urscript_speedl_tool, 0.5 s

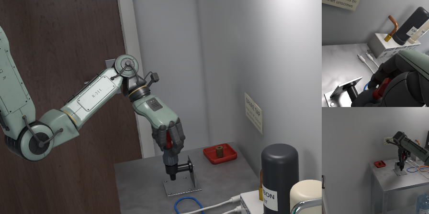R -63 686 1316, 1 100 0, 67 -1 -74, 25, tips 20 34 148, 31 79 150, 8 78 150, -14 52 68. Camera 821, -5 39 92, 99 12 0

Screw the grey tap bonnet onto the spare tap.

speedl(in_tool([0.000, 0.000, -0.002, 0.00, 0.00, 0.12]), a=5)
rq_move(232)
set_thumb([0.001, -0.006, 0.004])
set_index([0.000, 0.004, 0.002])
set_middle([0.000, 0.004, 0.002])
set_ring([0.000, 0.000, 0.000])
